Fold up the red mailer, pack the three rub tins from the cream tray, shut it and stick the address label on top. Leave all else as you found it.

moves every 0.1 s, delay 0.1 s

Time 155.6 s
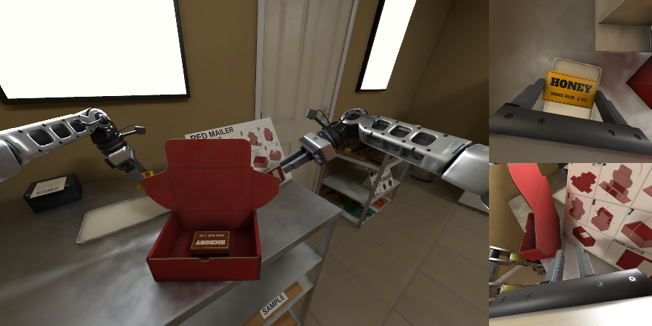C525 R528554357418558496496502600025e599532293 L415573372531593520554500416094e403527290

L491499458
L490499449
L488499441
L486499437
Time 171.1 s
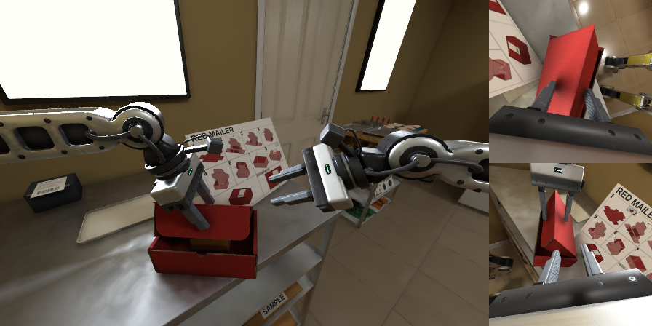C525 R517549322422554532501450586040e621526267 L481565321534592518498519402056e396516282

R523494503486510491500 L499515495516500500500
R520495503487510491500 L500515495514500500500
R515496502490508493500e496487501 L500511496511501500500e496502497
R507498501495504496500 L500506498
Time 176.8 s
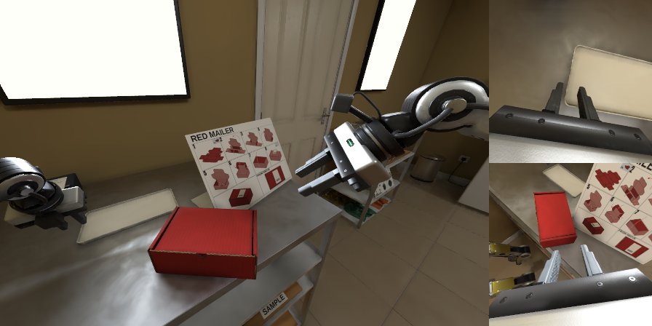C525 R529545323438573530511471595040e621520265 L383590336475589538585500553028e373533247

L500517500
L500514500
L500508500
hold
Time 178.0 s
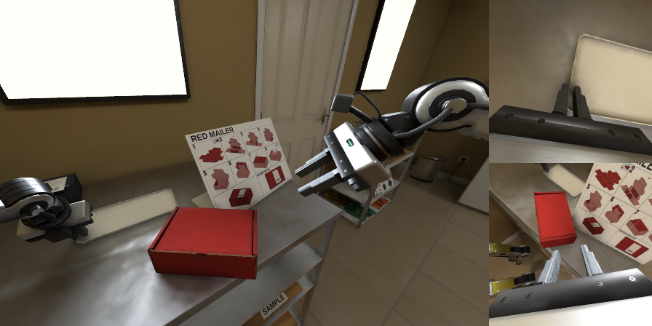C525 R529545323438573530511471595040e621520265 L383597336475589538584500554010e373534248

hold
L500500500500500500497
hold
hold
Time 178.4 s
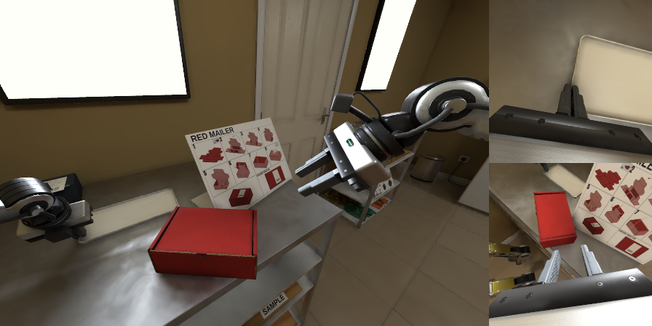C525 R529545323438573530511471595040e621520265 L383597336475589538584500554002e373534248

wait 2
L497500505501500500504
L495500511502500501500
L492500517503500502500
L491500521504500503500
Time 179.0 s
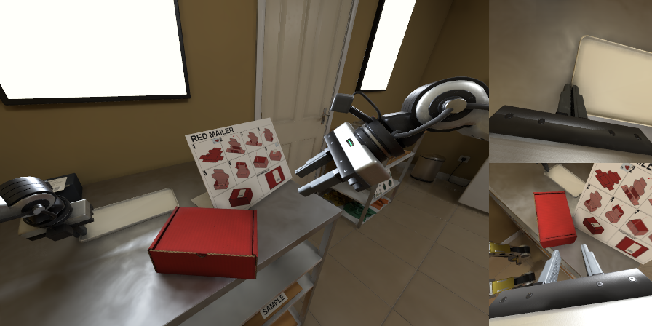C525 R529545323438573530511471595040e621520265 L382597338475588539584500554003e373533249

L490500524505500503500
L491499527505500503500e507494518
L491499530506500504500
R500500501 L492499533507500504500
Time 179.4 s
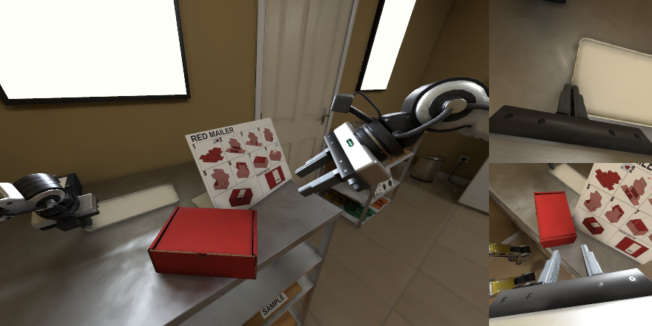C525 R529545323438573530511471595040e621520265 L378597348472585545584500554003e375532256

L494500534507500504500
L496500536507500504500
L498499537507501505500
L500500537507501505500
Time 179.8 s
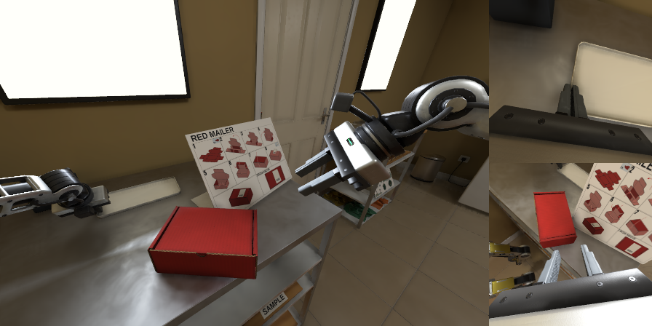C525 R529545323438573530511471595040e621520265 L375596362467578552585500553003e380532266

L503500537507500504500
L505500536507500504500
L507500536507500504500e522506526
L508500535507500504500e524506526
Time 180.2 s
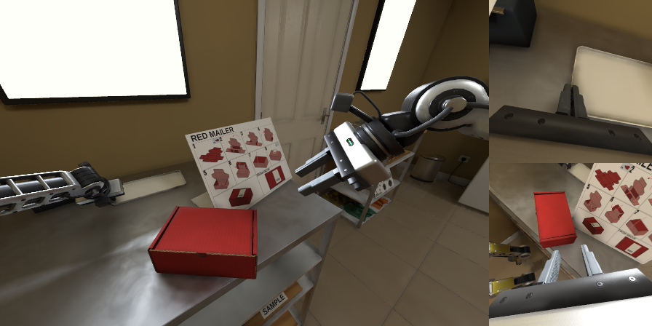C525 R529545323438573530511471595040e621520265 L376596378463571560585500552003e388534277

L510500533506500504500
L510500530506500504500
L510500526505500503500
L510500523504500503500
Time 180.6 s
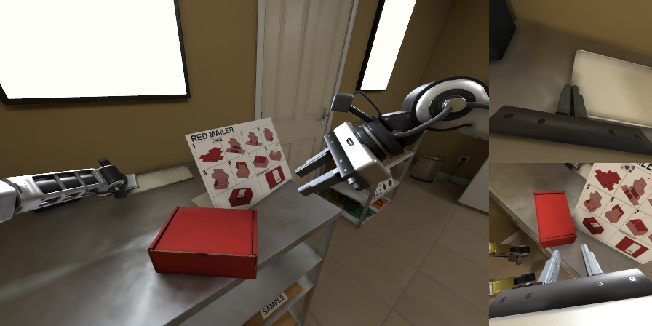C525 R529545323438573530511471595040e621520265 L380596392459563566585500552003e398538288

L509500520504500502500
L507500515503500502500
L504500508
hold
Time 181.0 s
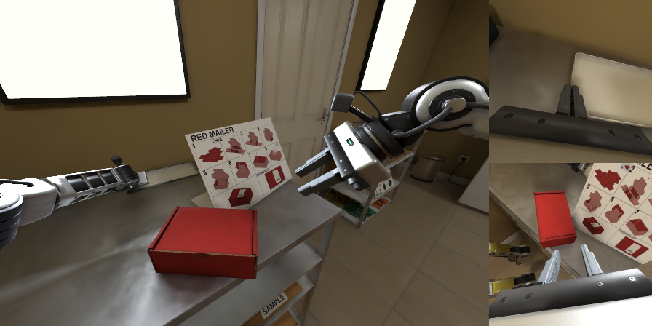C525 R529545323438573530511471595040e621520265 L384596401457558569585500553003e408542294

hold
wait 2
L499501500
L498501500
hold
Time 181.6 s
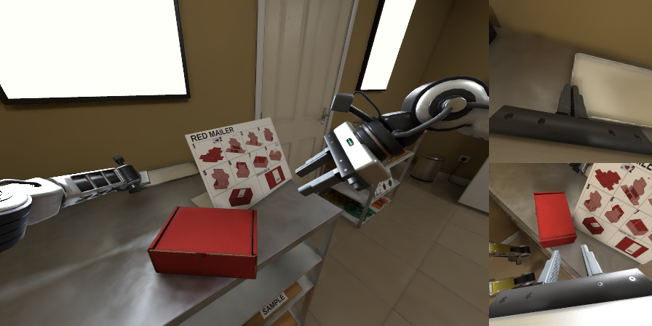C525 R529545323438572530511471595040e621520265 L384596401457557570585500552003e408542294

hold
hold
L499499500500500500527
L499497500
L500492500
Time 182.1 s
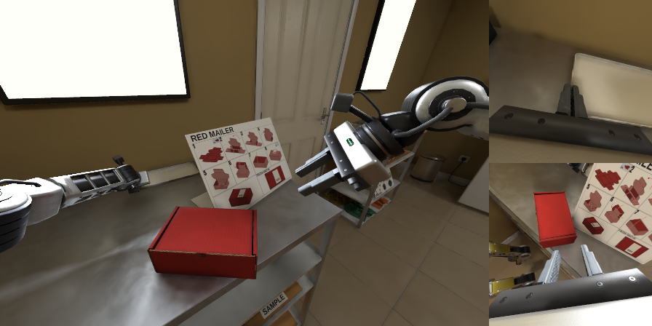C525 R529545323438573530511471595040e621520265 L384596401457557570585501552017e408542294

L501485498
L500474491
L498465482499500501500
L492462474495503505500e472469477
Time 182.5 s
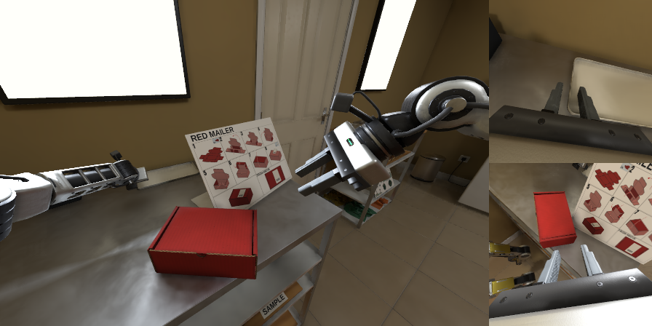C525 R529545323438573530511471595040e621520265 L384589399457557570585500552030e404538292

L485466471491506510500e475471476
L477475471485509515500
L472484473481511518500
L470490475480512520500
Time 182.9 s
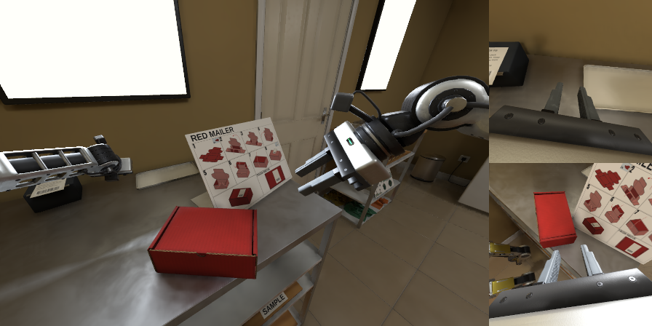C525 R529545323438572530511471595040e621520265 L376574386453561565588523542030e392525280

L470492476479512520500e488498485
L470492476479512521500e489498486
L469492476479513521500e489499486
L470491476480513521500e489499486
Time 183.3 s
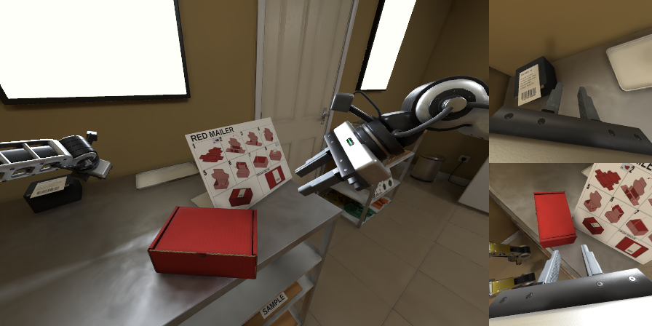C525 R529545323438573530511471595040e621520265 L365571377447563556582554518030e388524276

L470491477480512520500e490500485
L470491477480512520500e490501486
L469491477480513521500e489503485
L469490477480513521500
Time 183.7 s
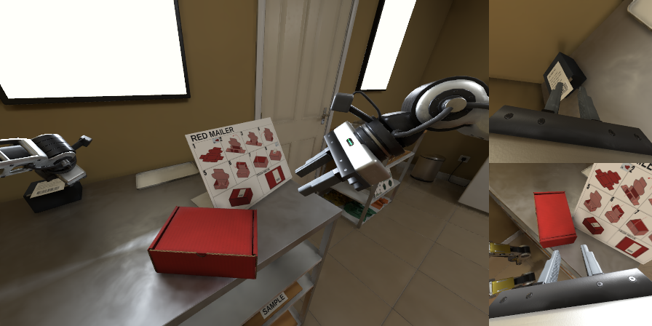C525 R529545323438573530511471595040e621520265 L352567367437561548563576485030e384524269

L472491479481511519500
L482494487488507512500
hold
hold
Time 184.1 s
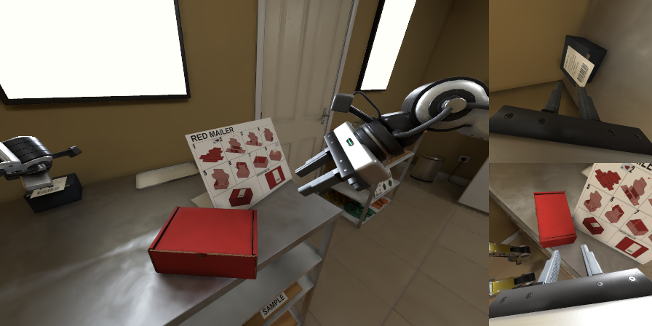C525 R529545323438573530511471595040e621520265 L341564359429555544538582457030e380524263

L501500501500500500500
L500502500
L499514501
L498526502
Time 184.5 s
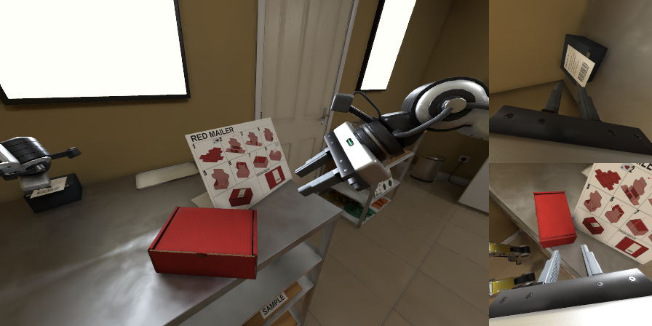C525 R529545323438573530511471595040e621520265 L341564359429555544537582456030e380524263

L497532503
L496530503
L494522506
L492513510
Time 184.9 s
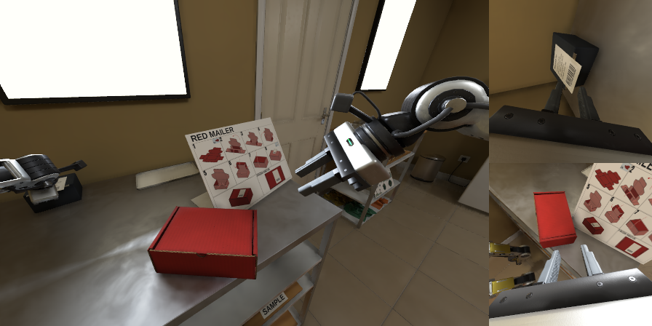C525 R529545323438573530511471595040e621520265 L340576360429555544537582456030e381528266

L490507513
L490504512
L494501507
hold
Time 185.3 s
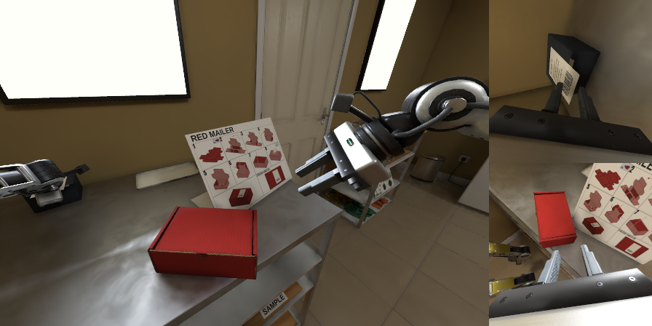C525 R529545323438573530511471595040e621520265 L336580365429555544537582456030e384531272

hold
L500500500
L500499501500500500470
L499494502
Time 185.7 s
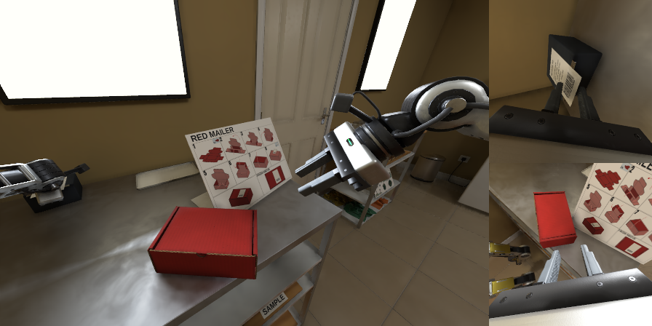C525 R529545323438573530511471595040e621520265 L335580365429555544537582456030e384531272

L498488503
L497493504
L499499502
L497491503
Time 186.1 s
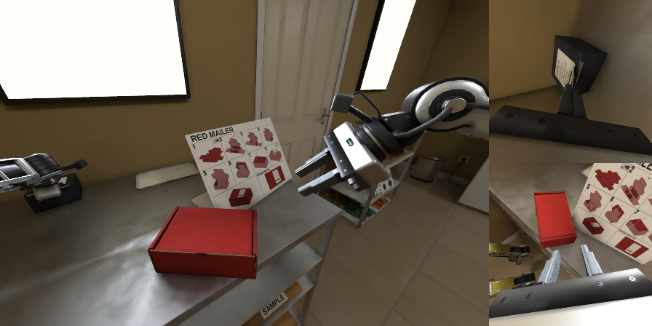C525 R529545323438572530511471595040e621520265 L335576366429555544537582456000e385530273

L496481505
L496475506
L496475505
L495465505
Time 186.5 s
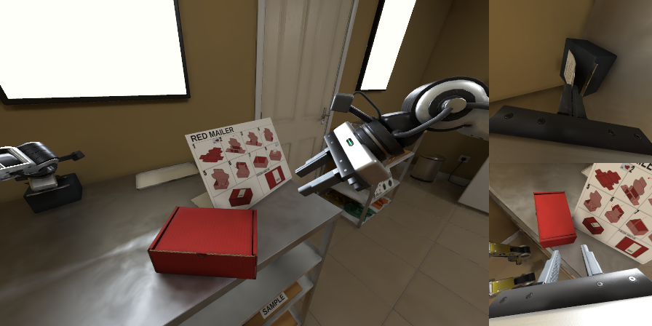C525 R529545323438573530511471595040e621520265 L333569368429555544537582456000e386528273

L496456505
L498469503
L499489501
hold
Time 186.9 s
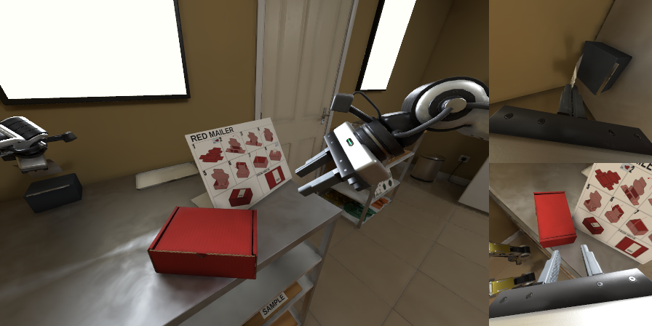C525 R529545323438572530511471595040e620520265 L332555369429556544537582456000e388524275

hold
hold
hold
hold
